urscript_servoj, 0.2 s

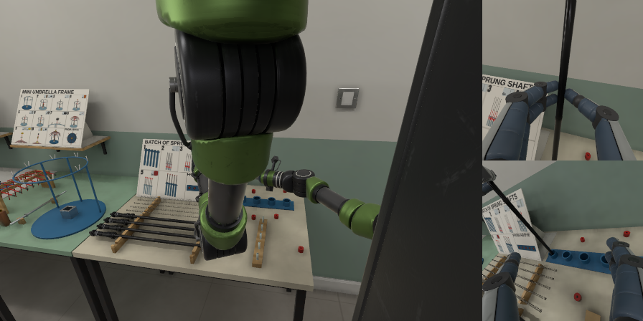R joints -36 31 55 84 -35 31, 682 286 910, 77 51 -39, 42 -86 -30, 126, tips 0 -75 146, 12 74 147, -12 74 147. L joints 29 20 82 83 -56 14, 759 444 1032, 97 22 0, 22 -97 1, 7, tips 0 10 145, 12 -14 147, -12 -13 147. Torso joints 598. Base. Camera -180 155 1364, 89 21 -40, 22 -97 -2
servoj([-0.6273, 0.5420, 0.9627, 1.4723, -0.6136, 0.5445]) # right
rq_move(0) # right
set_thumb([0.000, -0.075, 0.146]) # right
set_index([0.012, 0.074, 0.147]) # right
set_middle([-0.012, 0.074, 0.147]) # right
servoj([0.4988, 0.3416, 1.4349, 1.4427, -0.9841, 0.2411]) # left
rq_move(241) # left
set_thumb([0.000, 0.010, 0.145]) # left
set_index([0.012, -0.014, 0.147]) # left
set_middle([-0.012, -0.013, 0.147]) # left
set_torso([0.598])
set_base([0.000, 0.000, 0.0000])

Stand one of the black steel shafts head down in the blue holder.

servoj([0.4987, 0.3407, 1.2326, 1.5777, -0.9704, -0.0010]) # left
rq_move(255) # left
set_thumb([0.000, 0.003, 0.142]) # left
set_index([0.012, -0.007, 0.145]) # left
set_middle([-0.012, -0.007, 0.145]) # left
set_base([0.000, 0.000, 0.0002])
